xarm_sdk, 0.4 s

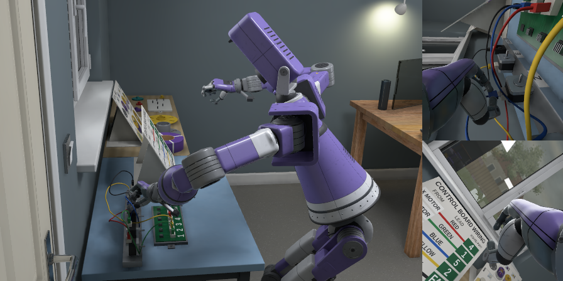R 467 -424 335, 71 -7 -70, 65 44 62, 14, tips 17 27 106, 17 67 108, 7 43 74, -10 40 66. L 601 175 87, 80 15 -58, -30 94 -17, 4, tips 17 -33 106, 18 -59 109, 6 -45 63, -10 -44 56. Base. Camera 0 1576 843, 20 -92 -32, -97 -22 3
right.set_servo_cartesian([467.3, -424.0, 334.6, 138.5, 21.3, 106.4])
right.set_gripper_position(123)
right.move_thumb(17.5, 26.6, 106.4)
right.move_index(17.2, 67.5, 107.8)
right.move_middle(6.6, 43.4, 74.3)
right.move_ring(-9.9, 40.5, 66.2)
left.set_servo_cartesian([601.3, 175.2, 87.1, -163.2, 52.7, -148.7])
left.set_gripper_position(37)
left.move_thumb(17.4, -33.1, 106.3)
left.move_index(18.0, -59.4, 108.5)
left.move_middle(6.3, -45.1, 62.6)
left.move_ring(-10.0, -43.8, 55.7)
base.move(0.0, 0.0, 0.0)

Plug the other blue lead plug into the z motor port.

right.set_servo_cartesian([467.4, -424.0, 334.4, 138.5, 21.3, 106.4])
right.set_gripper_position(124)
right.move_thumb(16.8, 26.2, 106.7)
right.move_index(17.1, 68.1, 107.5)
right.move_middle(6.6, 43.5, 74.4)
right.move_ring(-9.9, 40.6, 66.2)
left.set_servo_cartesian([599.6, 174.1, 85.6, -163.4, 52.6, -148.9])
left.set_gripper_position(0)
left.move_thumb(19.5, -52.0, 95.3)
left.move_index(22.0, -40.5, 95.5)
left.move_middle(6.3, -45.1, 62.7)
left.move_ring(-9.9, -43.8, 55.2)
